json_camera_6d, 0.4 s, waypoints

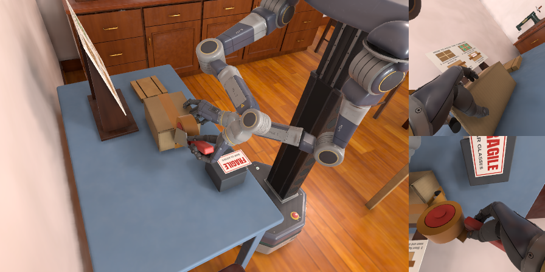R -40 30 862, -95 -10 29, 7 85 52, 14, tips 20 26 128, 22 60 126, 7 50 121, -8 31 106, -21 31 95. L -46 -91 1095, -69 24 69, 57 76 32, 80, tips 15 1 124, 23 -94 126, 6 -94 125, -10 -40 66, -22 -40 59. Base. Camera 825, 7 -69 -72
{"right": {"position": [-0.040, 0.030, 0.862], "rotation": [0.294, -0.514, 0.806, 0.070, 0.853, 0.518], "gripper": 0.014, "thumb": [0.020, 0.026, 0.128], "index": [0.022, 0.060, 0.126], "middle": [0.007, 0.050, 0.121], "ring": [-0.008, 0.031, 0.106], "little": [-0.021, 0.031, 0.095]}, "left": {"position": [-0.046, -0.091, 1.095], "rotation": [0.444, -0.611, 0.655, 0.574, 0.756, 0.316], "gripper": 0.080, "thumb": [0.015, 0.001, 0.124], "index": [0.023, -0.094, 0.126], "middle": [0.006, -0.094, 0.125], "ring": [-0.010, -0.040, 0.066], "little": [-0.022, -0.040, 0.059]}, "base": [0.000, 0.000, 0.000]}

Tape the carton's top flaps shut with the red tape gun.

{"right": {"position": [-0.053, -0.014, 0.862], "rotation": [0.303, -0.400, 0.865, 0.147, 0.917, 0.372], "gripper": 0.001, "thumb": [0.007, 0.045, 0.123], "index": [0.020, 0.040, 0.118], "middle": [0.005, 0.040, 0.113], "ring": [-0.007, 0.025, 0.099], "little": [-0.017, 0.028, 0.090]}, "left": {"position": [-0.046, -0.084, 1.099], "rotation": [0.441, -0.623, 0.646, 0.584, 0.746, 0.320], "gripper": 0.080, "thumb": [0.015, 0.001, 0.124], "index": [0.023, -0.094, 0.126], "middle": [0.006, -0.094, 0.125], "ring": [-0.010, -0.038, 0.067], "little": [-0.021, -0.040, 0.059]}, "base": [0.000, 0.000, 0.000]}
